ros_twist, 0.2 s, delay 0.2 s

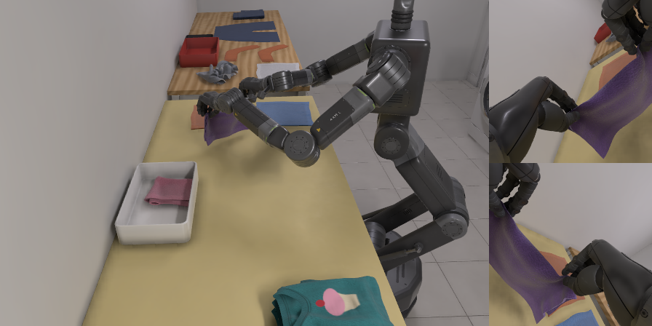R 560 -1 165, 44 -24 -86, 85 -18 49, 0, tips 13 37 125, 22 51 126, 1 50 126, -13 47 122, -28 49 110. L 640 148 164, 44 -24 -87, -63 61 -49, 0, tips 18 -40 124, 21 -55 127, 5 -55 126, -13 -47 122, -28 -48 109. Base. Camera 32 1433 823, 29 -80 -53, -94 -33 -3

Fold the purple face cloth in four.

right_twist: {linear: {x: -0.074, y: 0.039, z: -0.079}, angular: {x: -0.17, y: -0.31, z: 0.00}}
right_gripper: {position: 0.000}
right_thumb: {thumb_x: 0.000, thumb_y: 0.000, thumb_z: 0.000}
right_index: {index_x: 0.000, index_y: 0.000, index_z: 0.000}
right_middle: {middle_x: 0.000, middle_y: 0.000, middle_z: 0.000}
right_ring: {ring_x: 0.000, ring_y: 0.000, ring_z: 0.000}
right_little: {little_x: 0.000, little_y: 0.000, little_z: 0.000}
left_twist: {linear: {x: -0.071, y: 0.037, z: -0.081}, angular: {x: -0.16, y: -0.29, z: -0.02}}
left_gripper: {position: 0.000}
left_thumb: {thumb_x: 0.000, thumb_y: 0.000, thumb_z: 0.000}
left_index: {index_x: 0.000, index_y: 0.000, index_z: 0.000}
left_middle: {middle_x: 0.000, middle_y: 0.000, middle_z: 0.000}
left_ring: {ring_x: 0.000, ring_y: 0.000, ring_z: 0.000}
left_little: {little_x: 0.000, little_y: 0.000, little_z: 0.000}
cmd_vel: {linear: {x: 0.000, y: 0.000}, angular: {z: 0.00}}
